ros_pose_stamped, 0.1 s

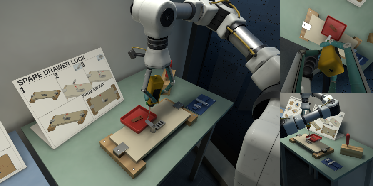R 404 -15 218, -4 -5 -100, -3 -100 5, 37, tips 0 -6 195, 18 -28 184, 17 30 189. Base. Camera 83 406 625, 56 -59 -58, -71 -71 3
pose: {position: {x: 0.4039, y: -0.0146, z: 0.2182}, orientation: {x: 0.999, y: -0.015, z: -0.018, w: 0.024}}
gripper: {position: 0.0366}
thumb: {thumb_x: 0.0000, thumb_y: -0.0063, thumb_z: 0.1955}
index: {index_x: 0.0182, index_y: -0.0282, index_z: 0.1845}
middle: {middle_x: 0.0172, middle_y: 0.0297, middle_z: 0.1892}
base: {forward: 0.0000, left: 0.0000, turn_left: 0.000}

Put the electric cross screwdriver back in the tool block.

pose: {position: {x: 0.4035, y: -0.0143, z: 0.2222}, orientation: {x: 0.999, y: 0.017, z: -0.017, w: 0.024}}
gripper: {position: 0.0479}
thumb: {thumb_x: 0.0000, thumb_y: 0.0219, thumb_z: 0.1793}
index: {index_x: -0.0288, index_y: -0.0161, index_z: 0.1732}
middle: {middle_x: 0.0317, middle_y: -0.0180, middle_z: 0.1707}
base: {forward: 0.0000, left: -0.0001, turn_left: 0.000}
